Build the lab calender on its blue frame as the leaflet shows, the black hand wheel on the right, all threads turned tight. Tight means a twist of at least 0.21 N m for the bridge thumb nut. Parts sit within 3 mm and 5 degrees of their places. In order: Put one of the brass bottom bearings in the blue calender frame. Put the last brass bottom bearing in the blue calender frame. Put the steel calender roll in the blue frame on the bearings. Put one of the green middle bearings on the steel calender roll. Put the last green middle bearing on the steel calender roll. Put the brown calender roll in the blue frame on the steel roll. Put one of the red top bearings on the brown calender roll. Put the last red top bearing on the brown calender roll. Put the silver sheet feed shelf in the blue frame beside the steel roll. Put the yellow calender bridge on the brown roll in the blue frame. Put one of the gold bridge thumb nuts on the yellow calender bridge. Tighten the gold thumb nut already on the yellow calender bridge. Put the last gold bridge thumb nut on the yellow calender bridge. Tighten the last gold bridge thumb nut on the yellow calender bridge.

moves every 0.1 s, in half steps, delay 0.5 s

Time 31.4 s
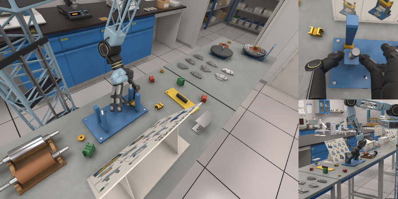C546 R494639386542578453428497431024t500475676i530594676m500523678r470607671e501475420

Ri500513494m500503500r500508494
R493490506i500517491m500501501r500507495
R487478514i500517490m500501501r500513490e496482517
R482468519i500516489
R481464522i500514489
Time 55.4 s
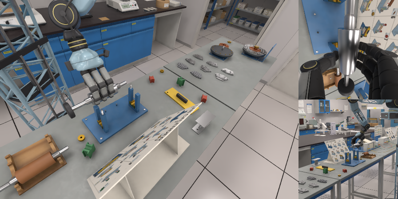C546 R467602358532588466562453436042t500465676i530531678m500531678r470531678e501462444

R499512502
R496506501
hold
hold
hold
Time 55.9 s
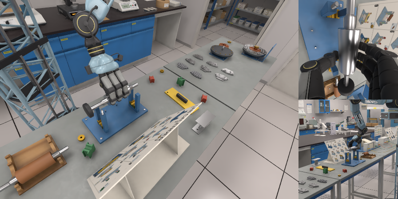C546 R478611364534587465561451438042t500465676i530531678m500531678r470531678e499467455

R496506499498500501500
R495520497497500503500
R496538499t500527490i500488497m500489497r500489496
R498544501
R496550501e499550502
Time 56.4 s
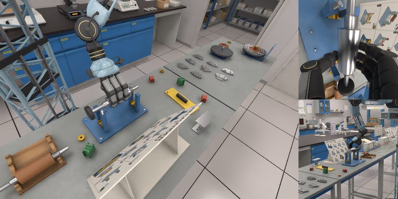C546 R478614364535587464560450438042t500465676i530531678m500531678r470531678e499470454

R497550503e497550505
R497550503e496550501
R496546501e498542499
R498532501e496532501
R498528501t500521494i500491498m500492498r500492498e496528501
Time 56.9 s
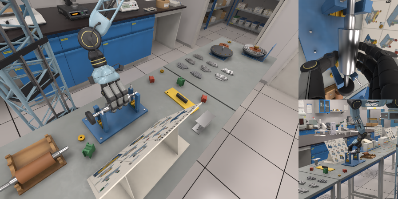C546 R478624364534587463561450438042t500465676i530531678m500531678r470530678e499478454

R499516502t500507498i500497499m500497499r500497499
R499504502t500499500i500501500m500501500r500501500
R500500500
Rt500499500i500501500m500501500
Rr500501500
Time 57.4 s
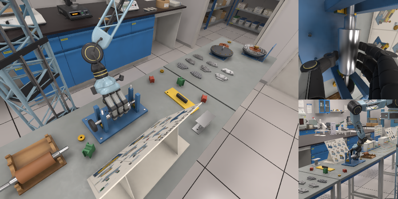C546 R478637363534587463561450438042t500465676i530531678m500531678r470531678e498492454

Rt500497500i500503500m500503500r500503500
Rt500493500i500507500m500507500r500508500
hold
R500502500t500497500
hold
Rm500501500
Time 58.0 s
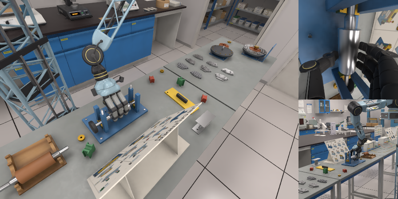C546 R478638364534587463561450438047t500463676i530533678m500533678r470533678e498494454

hold
hold
R494486508
R489470513
R484458519
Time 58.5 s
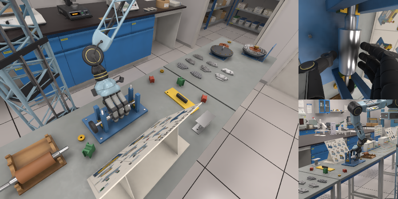C546 R478639364534587463561450438059t500457676i530540678m500540678r470540678e498494454

R482456519e498466523
R484458517
R488462516
R491472513
R496482507
R499492502
hold
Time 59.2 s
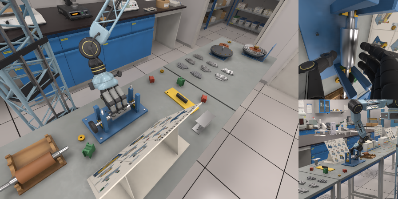C546 R475632367534587463561450438059t500457676i530540678m500540678r470540678e498488458

hold
Ri500501500
Rt500493502i500512502m500508502r500513503
Rt500476505i500537502m500524504r500535503
Rt500460503i500564491m500534503r500558494
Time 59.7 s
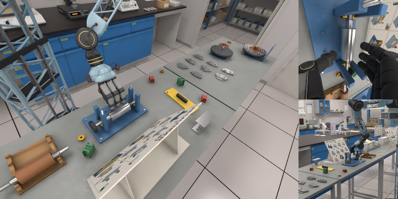C546 R473625370534587463561450438059t500457676i530540678m500540678r470540678e497483460

Rt500458498i500562483m500541498r500566479
Rt500473496m500529496r500548478
Rt500486496i500519488r500522487
Rt500492497i500512491r500510492
Rt500496498i500510492
R501496504499500498500t500499499m500499500
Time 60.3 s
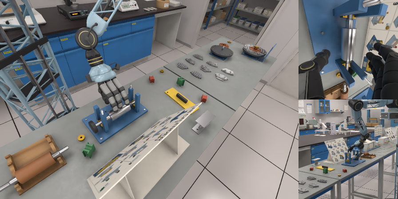C546 R473625370534587463561450438116t500429681i530589677m500568682r470587679e497483460

R506480517500502494500t500504500m500495500
R512462532501504489500t500508500m500492500r500501499e492464533
R525446549502508483500t500510499m500490499
R534440559505512480500t500510499m500490499
R547442568509516477500t500509499m500490499e481418540
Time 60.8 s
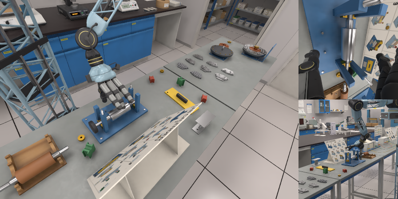C546 R473625370534587463561450438152t500408676i530623658m500590678r470624658e497483460

R555448570512520474500t500507500m500490500e480416536
R567458574516524473500t500506500m500490500e480420526
R573466574518528473500t500506500m500489500e483422513
R576480571522532474500t500507500m500489500e486434502
R580490568526534473500t500508499m500489500e492444492
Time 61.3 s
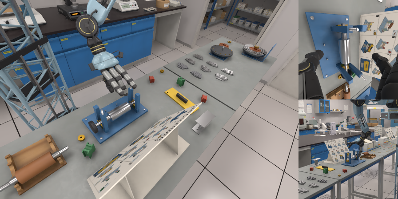C546 R479613381542583463550444433132t500421676i530625657m500576678r470623658e495472468

R581498564528536472500t500508499m500489500
R580504560528538472500t500508500m500489500
R576508555526540475500t500509500m500488500
R574512553526542475500t500509500m500488500e501490489
R574516553525542477500t500510500m500488500e500498500
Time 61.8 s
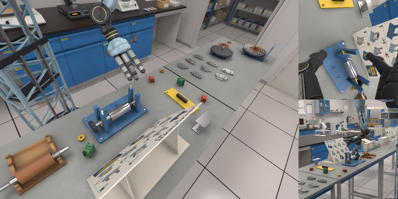C546 R497605399552577463517448416106t500430676i530625657m500560678r470623658e490452473

R576518555523544477500t500509500m500489500
R579520556519544478500t500509500m500495500
R581522558518544481500t500510500m500496500
R582524559515542486500t500511500
R585524558512540491500t500512500e498526517
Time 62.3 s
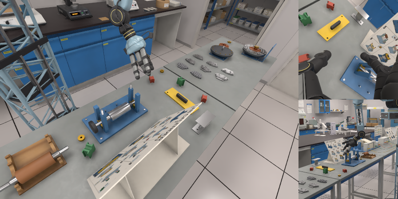C546 R516607414556573461475470408077t500442676i530625657m500542678r470623658e490445469

R585528558509536494500t500502500i500499500m500496500e512536491
R585532557507532496500t500508498i500495504m500485496r500499501e519540477
R584536555508528500500t500502500i500501500m500501500r500502498
R584540553506524500500t500502500m500502500r500502498
R579542550506520500500t500502501m500508502
